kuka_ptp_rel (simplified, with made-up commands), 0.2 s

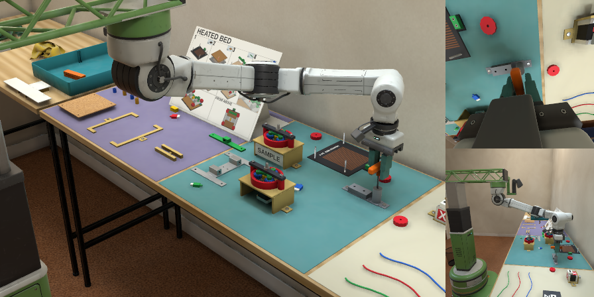R joints -2 71 76 66 -67 -94 -60, 822 -321 96, 0 0 -100, 0 -100 0, 24. Torso joints 455. Base. Camera -407 -1126 934, 57 67 -47, 75 -66 -3

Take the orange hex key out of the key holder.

GRIP(0.0)
